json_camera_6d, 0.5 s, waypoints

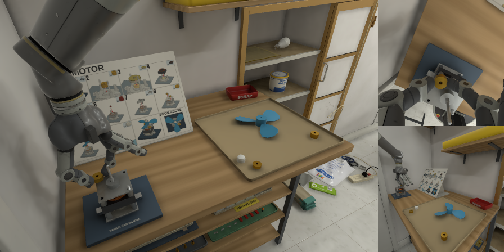R -218 111 542, 6 84 55, 66 -44 61, 20, tips 0 -23 175, 30 117 164, 0 20 177, -30 116 165. Base. Camera 488, -5 -84 -55
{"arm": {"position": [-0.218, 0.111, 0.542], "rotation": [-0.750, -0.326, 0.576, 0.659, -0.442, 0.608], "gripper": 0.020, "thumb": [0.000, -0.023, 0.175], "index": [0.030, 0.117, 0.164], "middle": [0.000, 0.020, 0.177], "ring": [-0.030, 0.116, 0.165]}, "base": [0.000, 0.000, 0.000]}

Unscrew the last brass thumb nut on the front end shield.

{"arm": {"position": [-0.218, 0.111, 0.541], "rotation": [-0.943, 0.224, -0.247, -0.329, -0.503, 0.799], "gripper": 0.005, "thumb": [0.000, -0.010, 0.171], "index": [0.030, 0.109, 0.169], "middle": [0.000, -0.001, 0.169], "ring": [-0.030, 0.109, 0.169]}, "base": [0.000, 0.000, 0.000]}
